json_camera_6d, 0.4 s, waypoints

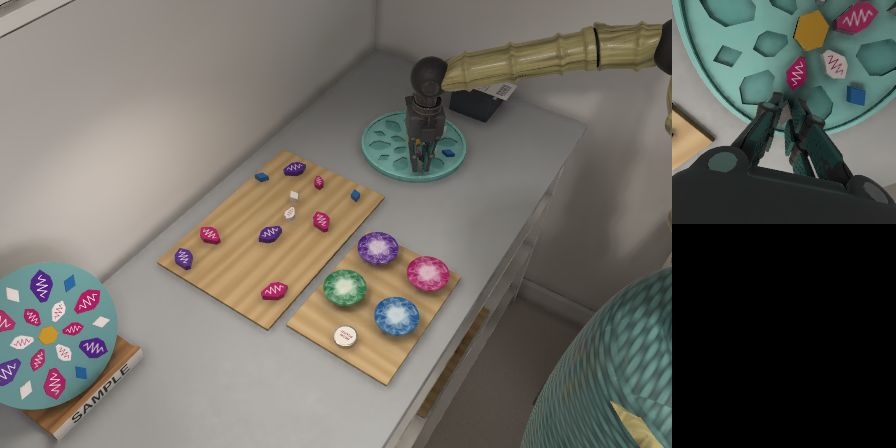R 201 -154 1476, 0 68 73, 100 -4 4, 14. Base. Camera 1823, 0 -68 -74
{"arm": {"position": [0.201, -0.154, 1.476], "rotation": [-0.059, -0.731, 0.680, 0.998, -0.044, 0.040], "gripper": 0.014}, "base": [0.000, 0.000, 0.000]}

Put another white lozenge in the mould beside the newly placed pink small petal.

{"arm": {"position": [0.202, -0.148, 1.483], "rotation": [-0.059, -0.732, 0.679, 0.998, -0.043, 0.040], "gripper": 0.000}, "base": [0.000, 0.000, 0.000]}
